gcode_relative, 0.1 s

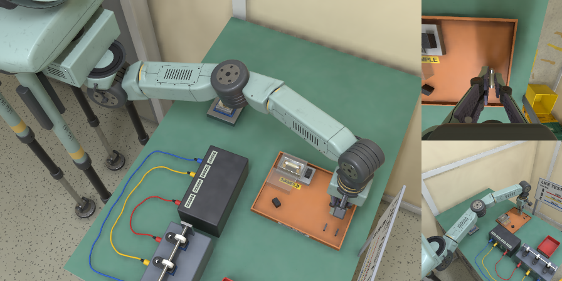R 908 -54 45, 0 0 -100, 100 -1 0, 9. Base. Camera 870 -547 1118, -27 43 -86, 90 43 -7

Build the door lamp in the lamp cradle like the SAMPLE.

G91 G1 X-0.3 Y0.7 Z13.1 A0.0 B0.0 C0.0 S8.1
